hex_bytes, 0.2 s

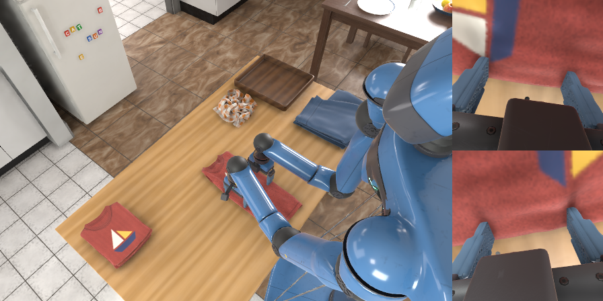R 117 1193 757, 0 100 0, -73 0 69, 92. L 16 1191 651, 0 100 0, 73 0 -68, 92. Base. Camera 1213, -2 80 60, 100 2 0

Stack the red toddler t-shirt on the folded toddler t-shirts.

8097FB82D80D8087EB0508028028168097F4800061800800800
